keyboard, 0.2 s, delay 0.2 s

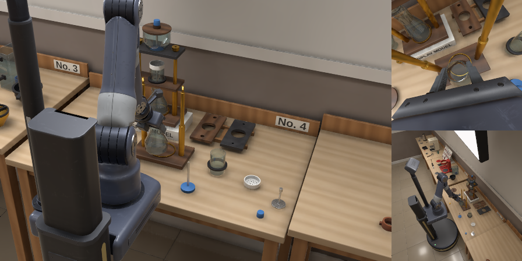R -103 991 1533, 29 78 56, 89 0 -47, 47. Base. Camera 1878, 2 55 84, 100 -4 0

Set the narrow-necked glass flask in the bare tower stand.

> d7 f12 w15 x6
